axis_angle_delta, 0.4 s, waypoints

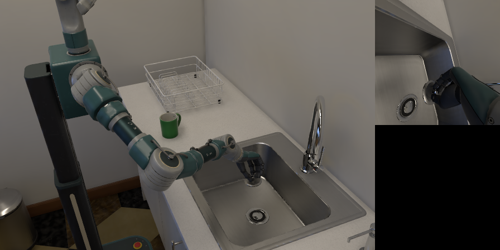R 578 -284 894, 21 -35 -91, 84 54 -1, 12, tips 15 34 124, 21 61 126, 4 60 125, -12 54 122, -27 56 109. Camera 34 -1209 1818, 26 80 -54, 94 -34 -6

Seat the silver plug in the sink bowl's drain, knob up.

position: -1.4 -6.0 -6.7; rotation: -0.06 -0.01 -1.00 12.3; gripper: 0.0; thumb: 0.3 2.1 -0.7; index: -0.1 -1.6 -0.6; middle: 0.1 -0.5 -0.2; ring: 0.0 0.0 0.0; little: 0.0 0.0 0.0
